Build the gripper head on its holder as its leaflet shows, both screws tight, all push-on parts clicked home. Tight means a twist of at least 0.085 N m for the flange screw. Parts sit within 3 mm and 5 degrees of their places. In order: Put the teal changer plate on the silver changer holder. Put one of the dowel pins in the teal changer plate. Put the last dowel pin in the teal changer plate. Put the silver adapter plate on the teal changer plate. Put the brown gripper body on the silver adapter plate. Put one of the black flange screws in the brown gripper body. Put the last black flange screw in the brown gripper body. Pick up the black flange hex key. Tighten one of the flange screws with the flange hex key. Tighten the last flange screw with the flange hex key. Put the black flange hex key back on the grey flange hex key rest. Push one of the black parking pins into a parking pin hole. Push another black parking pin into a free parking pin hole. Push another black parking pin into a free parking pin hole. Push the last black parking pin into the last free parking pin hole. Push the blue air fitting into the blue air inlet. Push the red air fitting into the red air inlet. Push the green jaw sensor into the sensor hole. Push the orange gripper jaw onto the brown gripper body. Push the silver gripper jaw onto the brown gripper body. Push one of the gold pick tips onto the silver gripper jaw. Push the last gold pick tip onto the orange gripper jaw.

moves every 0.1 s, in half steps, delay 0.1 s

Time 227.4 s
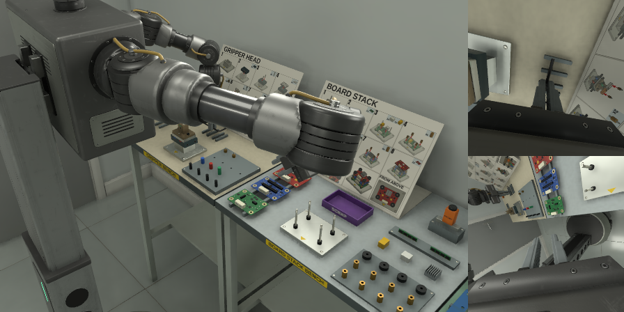C533 R523669496459571557541571443023e529591402 L475721638500600500575501566005e422621637

L500512500
hold
hold
hold
hold
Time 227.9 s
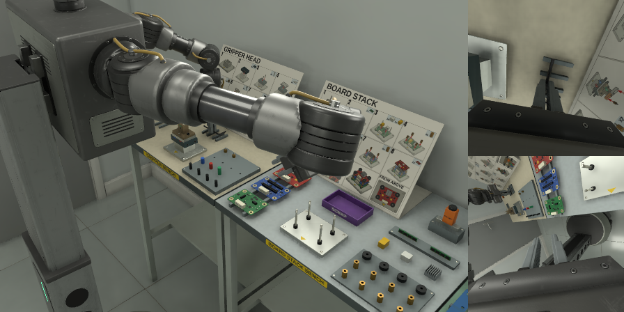C533 R523669496459571557541571443023e529591402 L475723638500600500575500566005e423623635

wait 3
L498504499
L498506499
L500510500
L501510498500502500500
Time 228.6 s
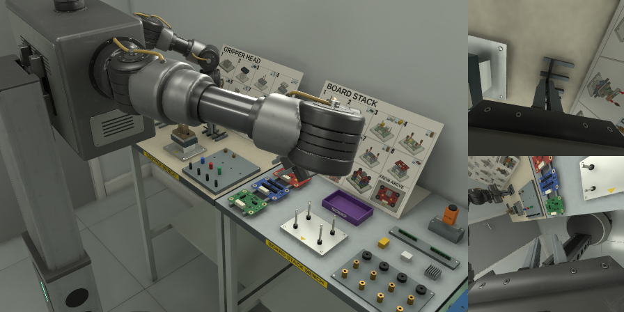C533 R523669496459571557541571443023e529591402 L475724638500600500575500566005e423624635

L501510498
L500510500
L500510500
L500510500
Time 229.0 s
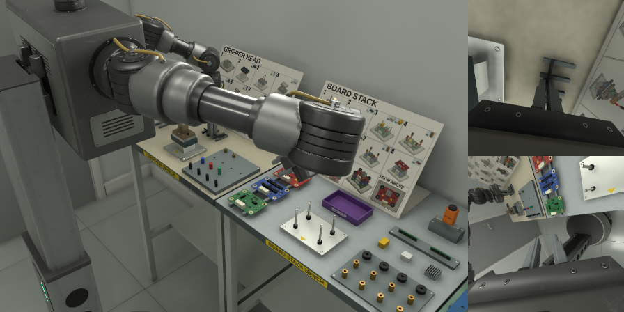C533 R523669496459571557541571443023e529591402 L475726638500600500576500565005e423625634

L500506500
L500500500
hold
hold
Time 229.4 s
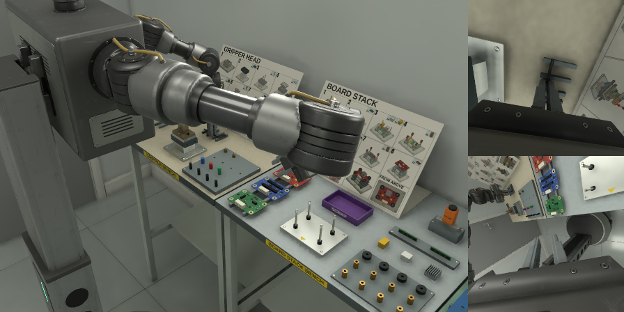C533 R522669496459571557541571443023e529591402 L475727637500600500576500565005e423625634

hold
hold
hold
L499500502500500500515
hold
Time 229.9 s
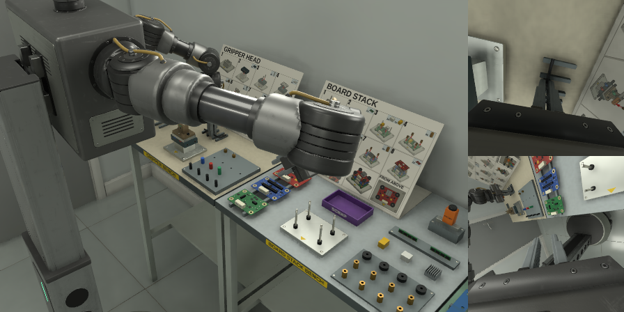C533 R522669496459571557541571443023e529591402 L475727638500600500576500565005e423625634

L500498500
hold
hold
hold
hold
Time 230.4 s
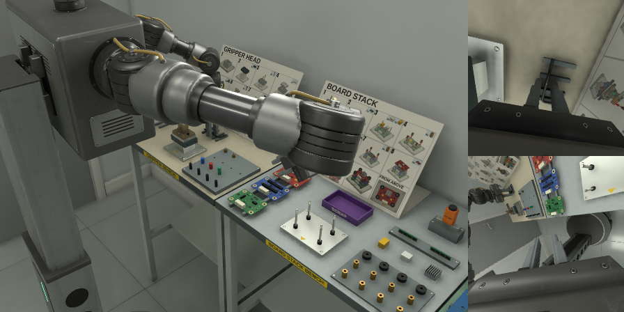C533 R523669496459571557541571443023e529591402 L475726638500600500576500565020e423625634

hold
L500486500
L498468499
L499450498501504498500
L496442491501512496500
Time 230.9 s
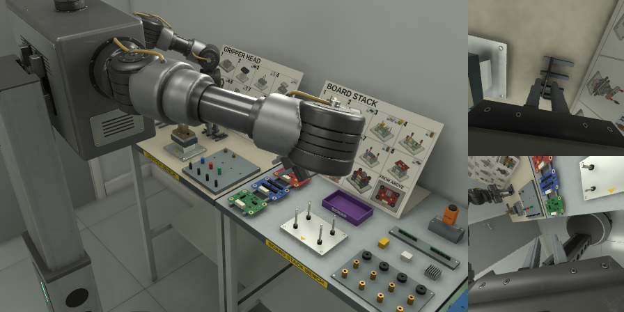C533 R523669496459571557541571443023e529591402 L475722638500600500576500565020e423623635

L495438480501536488500
L494440469501560480504
L490446458502572476500
L487456449504576476500
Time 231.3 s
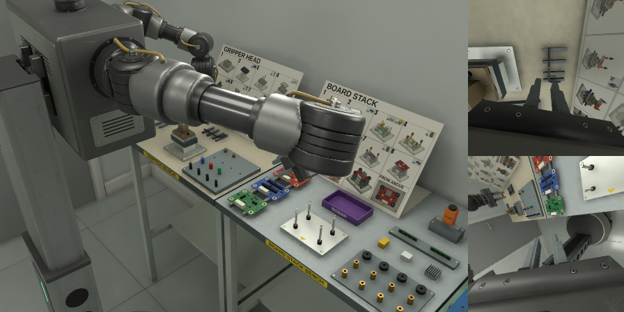C533 R523669496458571557541571443023e529591402 L474709633511599500592490539024e414616643

L486468443509576475497
L484480436513576474500e454492519
L482490429517572474500e457502513
L480494426517572474500e460508510
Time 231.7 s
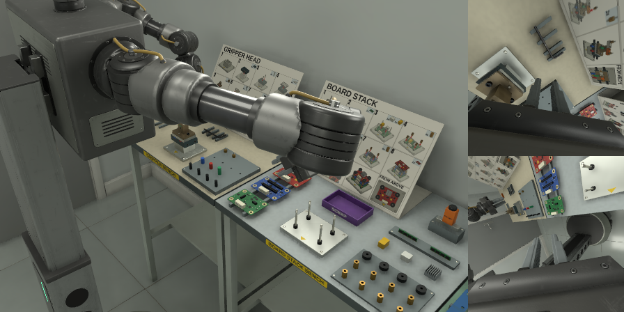C533 R522669496459571557541571443023e529591402 L471703620527596498595473485021e403613648

L477498423519572474500e461516506
L479498424524570473500e464522505
L479498424529568470500e465530499
L479498424531568469503
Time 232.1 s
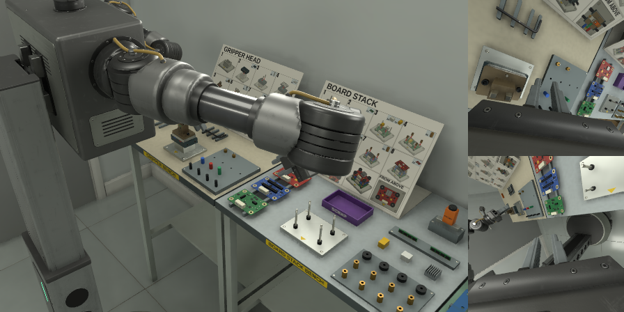C533 R522669496459571557541571443023e529591402 L467703605543590495568464436021e395616650

L479500422535570468500
L477504422537570469500
L480510428537564469500
L484518442539558469500
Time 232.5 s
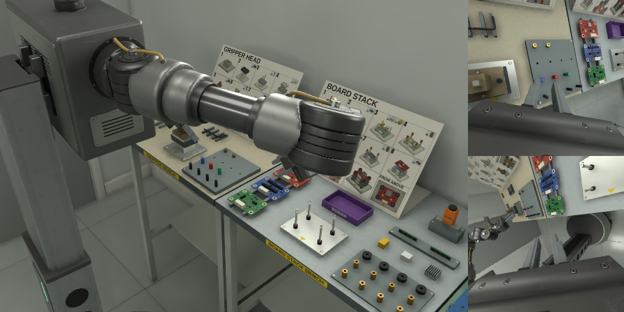C533 R523669496459571557541571443023e529591402 L463703588559581491521475406024e387625648

L487528455536548472500
L491540464528536479500
L496542476519524484500
L499534489511512490500
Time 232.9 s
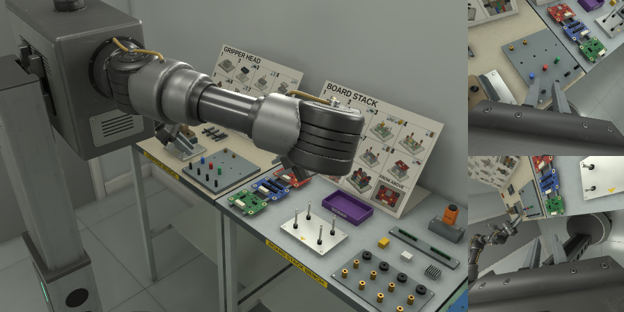C533 R522669496459571557541571443023e529591402 L460709579568572489488496401024e377640641

L499524498
L500512500
hold
hold
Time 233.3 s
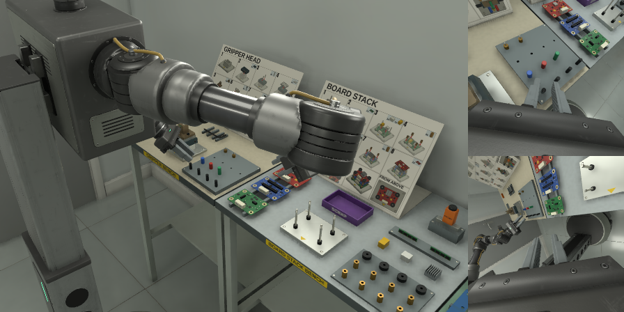C533 R523669496459571557541571443023e529591402 L460714578570571489485500401024e375645638

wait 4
L500508500e508498502
L500516500e509502498
L502524501e503508495
L501530498
